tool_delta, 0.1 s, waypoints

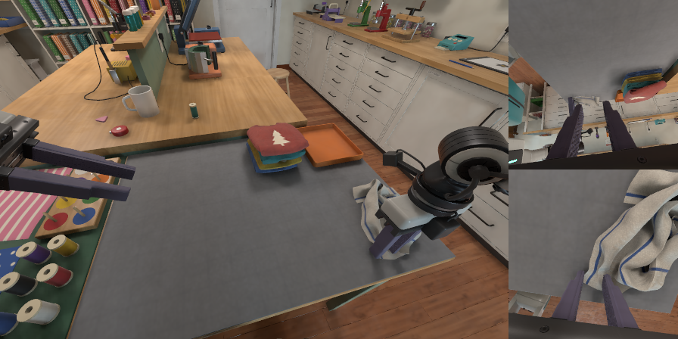R 289 423 167, 1 100 -7, 97 1 25, 32. L -210 231 197, 79 57 20, -25 0 97, 35. Base. Head 0 46. Camera 1258, 0 72 70, 100 0 0

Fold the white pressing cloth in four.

R500501502500500500496 L500500500500500501500 B500500500 E500505
